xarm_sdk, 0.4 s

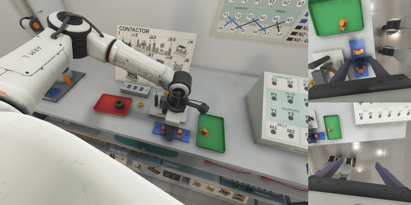R 350 -267 254, 0 0 -100, 0 -100 0, 128. L 420 112 21, 0 0 -100, -98 -22 0, 74. Base. Head 29 49. Camera 138 38 531, 57 32 -76, 49 -87 0
right.set_servo_cartesian([349.9, -266.8, 254.2, -180.0, 0.0, 0.0])
right.set_gripper_position(850)
left.set_servo_cartesian([420.5, 111.9, 21.0, -180.0, -0.2, -77.3])
left.set_gripper_position(488)
base.move(0.0, 0.0, 0.0)
head.move(29.4, 49.3)

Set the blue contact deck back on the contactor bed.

right.set_servo_cartesian([349.7, -266.8, 254.3, -180.0, 0.0, 0.0])
left.set_servo_cartesian([420.5, 112.0, 13.6, -179.9, -0.3, -77.3])
left.set_gripper_position(223)
base.move(-0.3, 0.0, 0.0)
head.move(29.3, 49.2)
